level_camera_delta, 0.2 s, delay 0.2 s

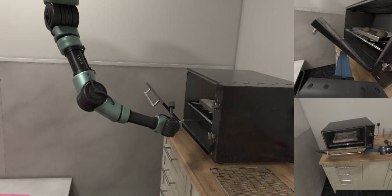R 144 385 1232, 19 22 96, 98 2 -20, 0. Camera 1465, 1 22 98, 100 -5 0

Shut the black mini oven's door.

R568446510512532504501
